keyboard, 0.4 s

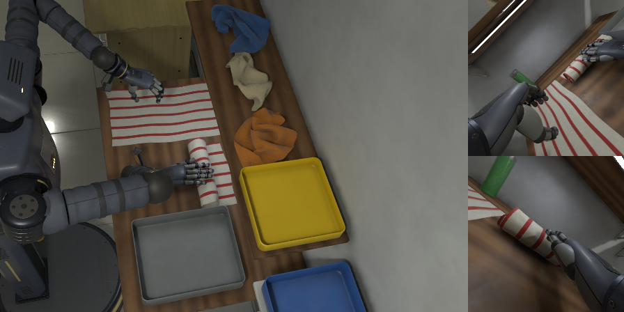R 26 1560 882, 50 86 12, 83 -52 20, 28, tips 55 104 74, 27 144 97, 5 150 106, -18 145 97, -40 123 85. L -132 1412 1116, 17 98 0, -98 17 2, 59, tips 15 -10 124, 21 -84 125, 4 -84 125, -13 -85 121, -27 -87 110. Base. Camera 2424, 10 84 54, 99 -12 0

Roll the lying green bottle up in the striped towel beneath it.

R> d13 f4 w3 x1 middle 0 -1 1
